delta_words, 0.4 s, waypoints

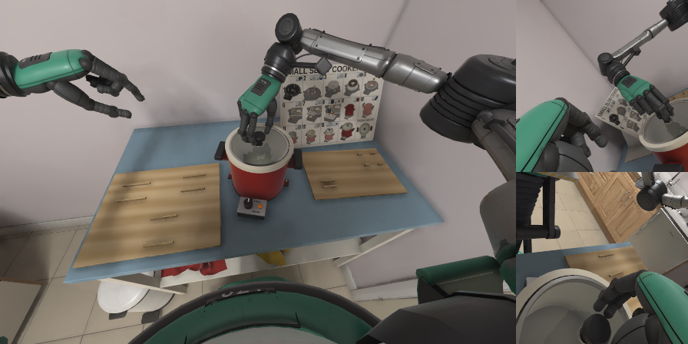R 7 302 366, 0 100 -1, -71 0 -70, 44, tips 15 17 124, 24 76 125, 6 76 125, -10 40 66, -21 39 60. L -255 189 321, 51 81 29, -71 59 -38, 17, tips 15 -25 124, 15 -69 125, 7 -44 74, -10 -40 66, -22 -39 59. Base. Head -9 48. Camera 514, 1 79 62, 100 -1 0

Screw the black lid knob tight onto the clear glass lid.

R tipaway 0 close 12t500506500i500494500m500494500r500501500l501500499 L left 1 close 1t500500500i500500500m500500500r500500500l500500500 B500500500
